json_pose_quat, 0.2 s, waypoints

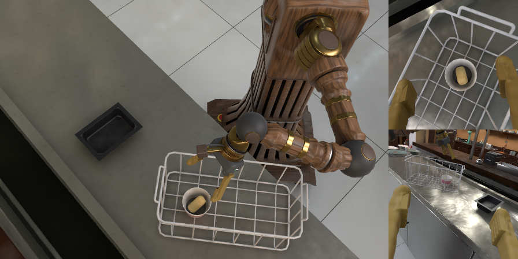R 359 -89 288, 2 100 -7, 100 -3 -8, 100. L 347 598 228, 46 30 -84, 55 -84 0, 100. Camera 408 997 1291, -3 -45 -89, -100 -2 4
{"right": {"position": [0.359, -0.089, 0.288], "rotation": [0.497, -0.542, -0.490, -0.469], "gripper": 0.100}, "left": {"position": [0.347, 0.598, 0.228], "rotation": [0.082, -0.919, -0.273, -0.274], "gripper": 0.100}}

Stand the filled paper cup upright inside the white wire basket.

{"right": {"rotation": [0.496, -0.542, -0.490, -0.470]}, "left": {"position": [0.346, 0.598, 0.234], "rotation": [0.082, -0.918, -0.274, -0.274]}}
